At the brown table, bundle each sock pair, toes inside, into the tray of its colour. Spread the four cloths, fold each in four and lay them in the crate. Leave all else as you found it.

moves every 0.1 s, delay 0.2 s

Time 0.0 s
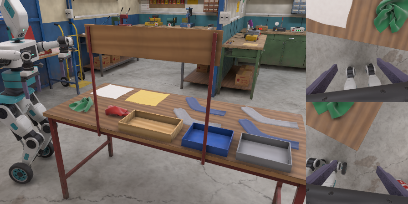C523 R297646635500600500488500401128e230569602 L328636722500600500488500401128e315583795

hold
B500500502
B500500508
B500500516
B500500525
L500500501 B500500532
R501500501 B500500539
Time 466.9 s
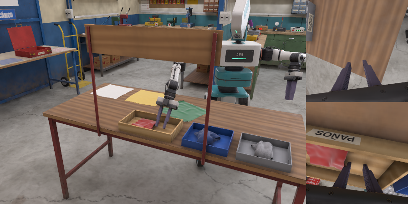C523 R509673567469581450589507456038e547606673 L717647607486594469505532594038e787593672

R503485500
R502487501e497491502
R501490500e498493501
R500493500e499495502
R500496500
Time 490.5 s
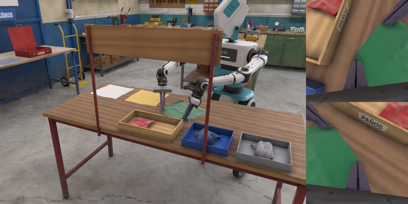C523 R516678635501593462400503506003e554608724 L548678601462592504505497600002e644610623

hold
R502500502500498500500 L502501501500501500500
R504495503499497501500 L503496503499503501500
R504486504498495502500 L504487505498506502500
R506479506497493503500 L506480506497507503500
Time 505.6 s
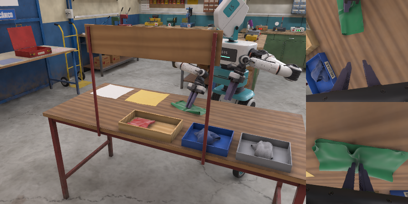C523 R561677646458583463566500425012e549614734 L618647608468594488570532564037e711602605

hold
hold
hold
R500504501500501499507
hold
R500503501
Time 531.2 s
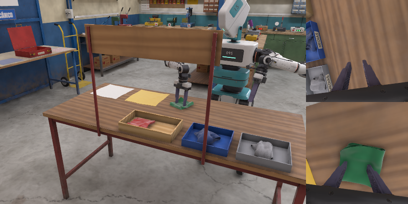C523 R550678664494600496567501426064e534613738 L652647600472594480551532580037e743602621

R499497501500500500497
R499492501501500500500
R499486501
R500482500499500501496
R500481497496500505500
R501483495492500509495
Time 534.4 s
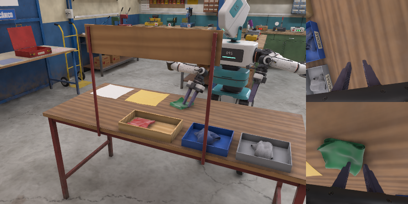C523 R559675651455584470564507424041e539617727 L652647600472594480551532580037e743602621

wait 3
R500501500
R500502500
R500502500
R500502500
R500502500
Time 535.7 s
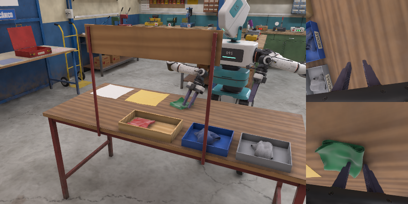C523 R559677651455584470564507424040e539618728 L652647600472594480551532580037e743602621

R497502503
R499503502501500500491
R498503503
R498503503500500499494
R498503504
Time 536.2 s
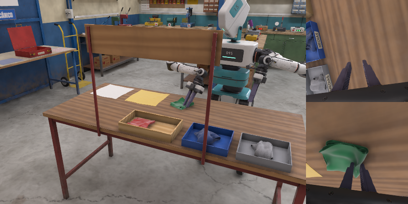C523 R558677652455584470564507424019e539618729 L652647600472594480551532580037e743602621

R498504504501500500493
R497504504501500500493
hold
hold
hold
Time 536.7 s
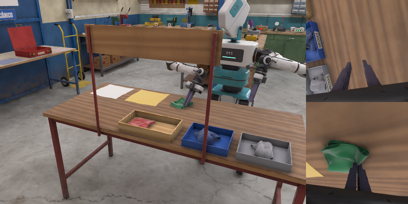C523 R557677653455584470564507424004e538618730 L652647600472594480551532580037e743602621

R500504502
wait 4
R499498503
R498496506501500499500
R496490507499500499500
R496484507498500498500
R494480508
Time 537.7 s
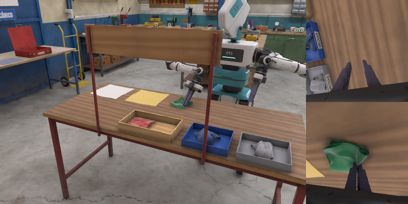C523 R556676655456584470564506424004e537617732 L652647600472594480551532580037e743602621

R493478507498500499500
R493477506498501498500
R492476505498501498500
R491476504499499499500
R491476503
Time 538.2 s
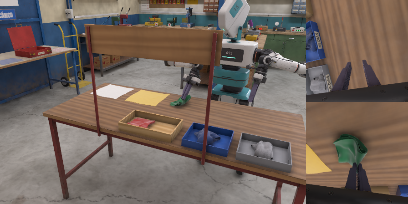C523 R553664659458584467564501423004e534612739 L652647600472594480551532580037e743602621

R492476501499498501500
R491477500
R490476499500499501500
R490476498500498501500
R490476496
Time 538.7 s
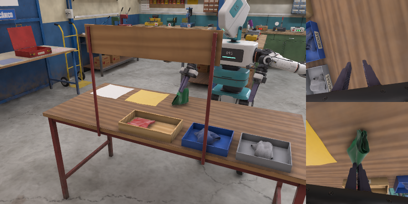C523 R548650660459584464566500425004e531606744 L652647600472594480551532580037e743602621

R490476495499499501500
R491478495499498501500
R492482495
R493486496
R495490497
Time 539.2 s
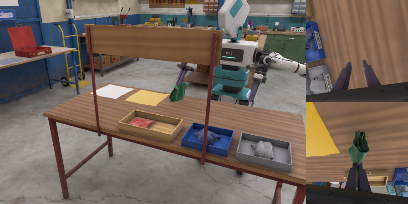C523 R543638658459583462569501427004e531600745 L652647600472594480551532580037e743602621

R498495498500499500500
hold
hold
hold
hold
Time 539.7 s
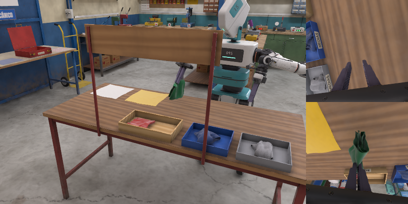C523 R541634657459583462569500428004e531598744 L652647600472594480551532580037e743602621

hold
hold
hold
hold
hold
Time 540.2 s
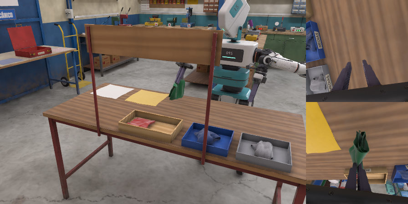C523 R541634657459583461569500428004e531598744 L652647600472594480551532580037e743602621

hold
hold
hold
hold
hold
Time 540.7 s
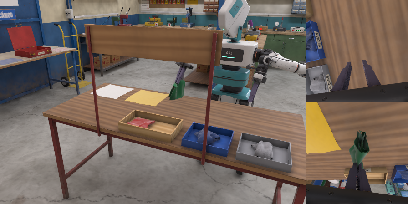C523 R541634657459583461569500428004e531598744 L652647600472594480551532580037e743602621

hold
hold
hold
hold
hold
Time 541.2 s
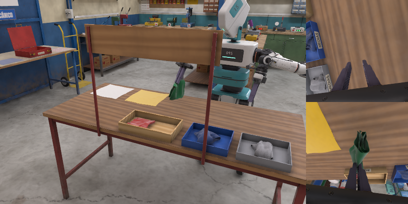C523 R541634657459583461569500428004e531598744 L652647600472594480551532580037e743602621

hold
hold
hold
hold
hold
hold
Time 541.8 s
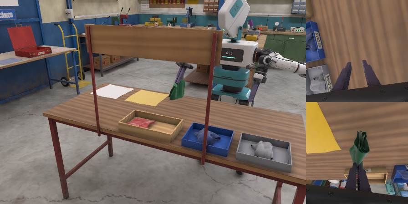C523 R541634657459583461569500428004e531598744 L652647600472594480551532580037e743602621

hold
hold
hold
hold
R497500496500500501500
R492500492500499502500
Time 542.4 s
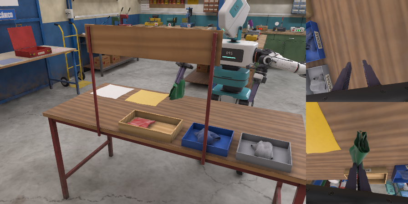C523 R541634657459583461569500428004e531598744 L652647600472594480551532580037e743602621

R488499487501498502500
R484499483501497503500
R481498478501497504500
R479498476501497504500
R478498475501496504500
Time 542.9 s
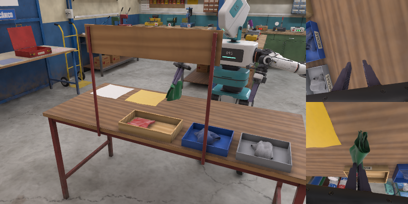C523 R534634650457582461571505430004e531598742 L652647600472594480551532580037e743602621

R477498475501496504500
R477498475501496505500
R477498475501496505500
R477498475501496504500
R478498475501496504500
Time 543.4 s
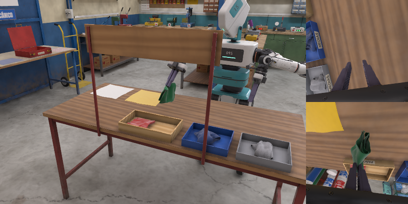C523 R522633636454580461576512436004e533597734 L652647600472594480551532580037e743602621

R480498478501497505500
R483498481501497504500
R487498485500498503500
R491499490500498502500
R495499495
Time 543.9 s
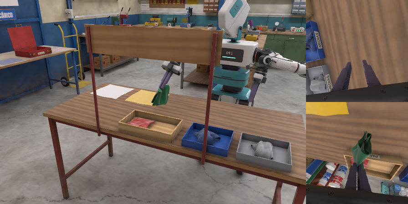C523 R511632624451578461578520441004e536596725 L652647600472594480551532580037e743602621

hold
hold
hold
hold
hold
R499500501 B500500501
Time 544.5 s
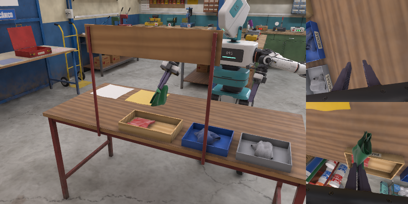C523 R509632622450577460579521442004e537596723 L652647600472594480551532580037e743602621

R499500502500501500500 L501500500 B500500502
R498500502 L502500500 B500500504
R498500503 L503500500500499500500 B500500506
R497500505500501500500 L504500500 B500500508
R495500507 L504500500500499500500 B500500510
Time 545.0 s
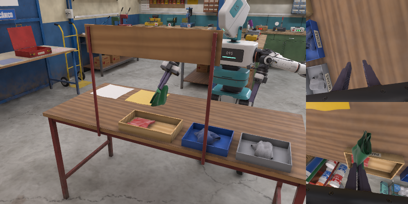C523 R509632622450577460579521442004e537596722 L654647600473594480550532580037e744602622

R493500508500502500500 L503500500 B500500511
R493500510500502500500e496498508 L503500500 B500500512
R492500512500502500500e495497510 L503500500500499500500 B500500514
R490500514500502500500 L503500500 B500500516
R489500515500503500500 L503500500 B500500517
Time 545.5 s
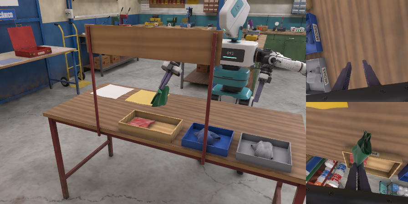C523 R511632620451577459580521443004e536596721 L662647600474594478545532583037e750601626

R487500517500504500500 L503500500 B500500517
R486500518500503500500 L503500500500499500500 B500500519
R485500519501503500500 L502500500 B500500520
R485500520501504500500 L502500500 B500500521
R484500521500504500500 L502500500 B500500522
